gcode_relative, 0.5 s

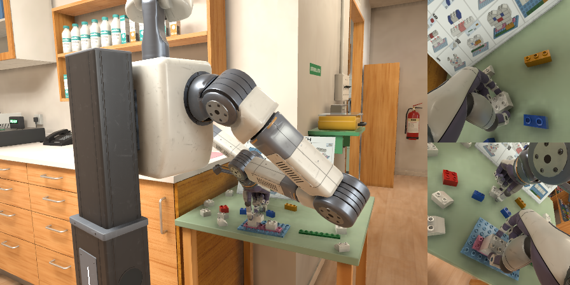R 386 -62 54, 1 -1 -100, 97 23 1, 20, tips 14 23 124, 15 73 125, 6 44 63, -10 43 56, -22 41 51. L 555 12 18, 0 0 -100, -93 -36 0, 21, tips 15 -22 124, 15 -71 125, 7 -44 74, -10 -40 66, -21 -39 59. Base. Camera -473 -663 447, 74 66 -14, 67 -74 -3

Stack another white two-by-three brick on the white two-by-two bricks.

T1 G91 G1 X18.9 Y-89.2 Z35.7 A0.1 B0.0 C-9.5 S28.5
T1 M100 (thumb) 1.1 0.8 -0.1
T1 M100 (index) -0.3 -2.1 0.0
T1 M100 (middle) 0.0 -0.4 7.8
T1 M100 (ring) 0.1 0.1 6.5
T1 M100 (little) -0.7 -0.6 6.5
T2 G91 G1 X-0.1 Y-0.5 Z1.9 A0.0 B0.0 C0.0 S16.7
T2 M100 (thumb) 0.2 0.5 0.1
T2 M100 (index) 0.5 -0.2 0.2
